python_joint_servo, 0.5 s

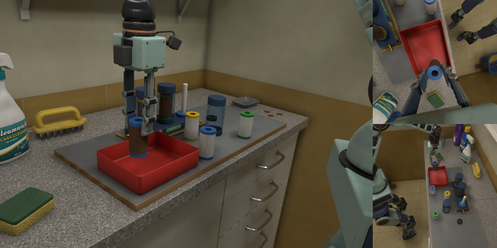R joints 28 28 34 103 -19 55 -51, 506 -10 1028, -1 0 -100, -91 41 1, 41. Torso joints 402. Base. Camera 244 553 1268, 25 -90 -36, -95 -29 7
arm.servo_j([0.483, 0.484, 0.594, 1.797, -0.325, 0.968, -0.897])
arm.gripper.move(0.041)
torso.move(0.402)
base.move(0.000, 0.000, 0.000)

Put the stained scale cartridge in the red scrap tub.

arm.servo_j([0.464, 0.559, 0.570, 1.836, -0.389, 0.868, -0.849])
arm.gripper.move(0.035)
